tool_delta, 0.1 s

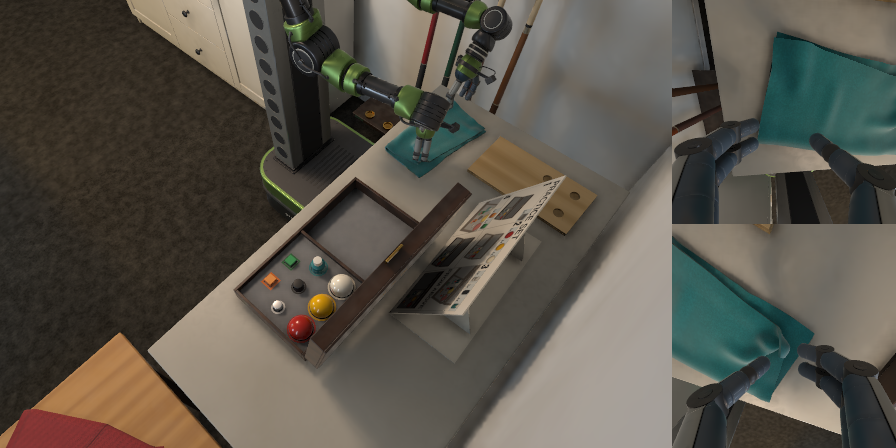R 214 1048 854, -1 100 0, -21 0 -98, 29, tips 0 -24 145, 12 23 146, -12 22 147. L 346 1052 1051, -8 99 -7, -73 -11 -68, 54, tips 0 37 145, 12 -35 146, -12 -35 147. Base. Camera 1120, -2 86 50, 100 3 0

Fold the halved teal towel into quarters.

R501499522500500500501t500500500i500500500m500500500 L500500500t500500500i500500500m500499500 B500500500
